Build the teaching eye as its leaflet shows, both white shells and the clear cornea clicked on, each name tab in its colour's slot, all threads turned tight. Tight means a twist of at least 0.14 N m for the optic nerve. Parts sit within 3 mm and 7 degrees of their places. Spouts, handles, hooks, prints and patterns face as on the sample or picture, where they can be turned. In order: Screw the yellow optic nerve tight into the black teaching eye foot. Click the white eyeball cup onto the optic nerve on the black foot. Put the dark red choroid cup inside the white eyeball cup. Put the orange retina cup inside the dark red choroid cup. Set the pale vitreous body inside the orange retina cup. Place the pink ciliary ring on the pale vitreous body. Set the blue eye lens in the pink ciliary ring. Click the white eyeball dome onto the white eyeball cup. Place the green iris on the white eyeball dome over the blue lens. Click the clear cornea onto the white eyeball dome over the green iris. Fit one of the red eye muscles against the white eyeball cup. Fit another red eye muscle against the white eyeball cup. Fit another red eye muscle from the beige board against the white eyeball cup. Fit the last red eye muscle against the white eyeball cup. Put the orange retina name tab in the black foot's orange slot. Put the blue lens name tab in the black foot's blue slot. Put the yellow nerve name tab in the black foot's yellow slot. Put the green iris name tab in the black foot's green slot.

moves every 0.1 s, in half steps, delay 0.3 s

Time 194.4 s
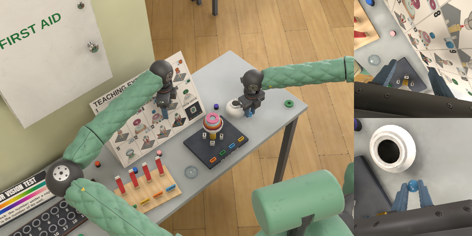C551 R553844525499600501585500553022e673760495 L466807505500600500514500599071e391764403

R436430458e437464512
R431432457e431464513
R429436455e427466513
R425438453e423466512
R427446453e423470510
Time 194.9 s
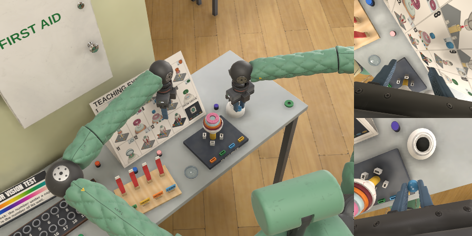C551 R538823516500600501585500553022e662748495 L466807505500600500514500599071e391764403

R427452453e421474510
R436472460e429484511
R451496467e441496512
R472512479498500500500e459508512
R489518491
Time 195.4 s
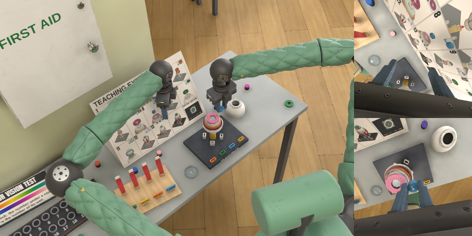C551 R518808504500600501585500553022e644737496 L466807505500600500514500599071e391764403

R500512498
hold
hold
hold
hold
